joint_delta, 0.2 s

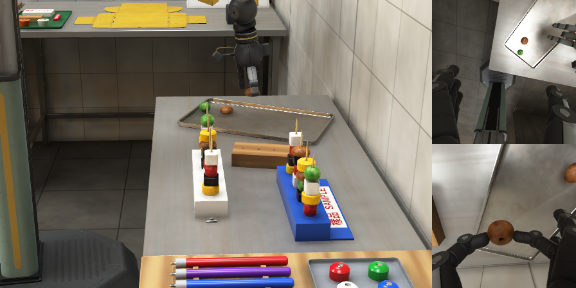R joints 80 50 -100 88 -65 -11 44, 578 -329 116, 14 0 -99, 12 99 2, 31, tips 0 -29 129, 23 80 144, 0 20 131, -23 80 144. L joints 127 1 -110 92 -70 36 -89, 483 -55 404, 0 0 -100, 0 -100 0, 126, tips 0 76 145, 23 -74 147, 0 -74 147, -23 -74 147. Torso joints 849. Base. Camera 111 -2166 717, 18 91 -37, 98 -19 0

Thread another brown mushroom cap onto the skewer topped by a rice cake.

R518580501543495520405485t500504498i500504498m500494497r500504498 B500500500
